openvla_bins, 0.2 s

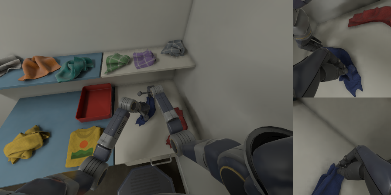R 26 -11 881, -1 56 83, -17 -82 55, 0, tips 15 43 125, 22 53 127, 2 49 126, -12 47 121, -27 49 109. L -18 123 746, -7 67 74, -67 52 -53, 0, tips 12 -49 123, 21 -47 124, 2 -52 127, -12 -47 122, -28 -49 109. Base. Head -10 52. Camera 1490, 0 -61 -79

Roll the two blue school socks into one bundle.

128 129 130 121 128 128 0 128 128 128 128 128 128 128 128 128 128 128 128 128 128 128 132 125 132 129 128 125 0 128 128 128 128 128 128 128 128 128 128 128 128 128 128 128 128 128 128 128 128
